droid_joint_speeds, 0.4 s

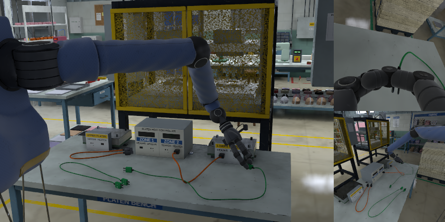R joints 94 42 -140 62 -85 -4 -66, 717 -798 72, -37 -62 -69, -92 17 34, 0, tips 0 -1 165, 15 -24 126, -15 37 179. Torso joints 823. Base. Camera -834 -930 700, 92 30 -24, 31 -95 -3

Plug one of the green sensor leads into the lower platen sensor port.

[0.06, 0.01, -0.13, -0.46, 0.05, 0.92, 0.03, 1.00, 0.000, 0.000, 0.000, 0.000, 0.000, 0.000, 0.000, 0.000, 0.000, -0.024, 0.000, 0.000, 0.000]
